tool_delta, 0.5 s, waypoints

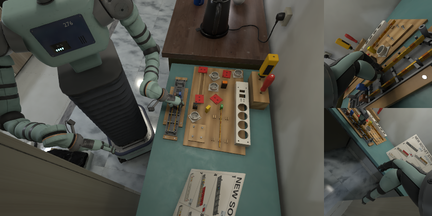R -322 710 225, 0 100 0, 99 0 -10, 81, tips 13 -10 103, 18 89 104, 3 90 105. L 7 788 455, 16 99 4, -98 16 10, 0, tips 12 -33 104, 18 -43 106, 3 -46 105. Base. Camera 819, -8 86 50, 100 9 0

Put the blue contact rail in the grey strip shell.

R500500500t500500500 L500499501t502486495i499510496m500504498 B500500500
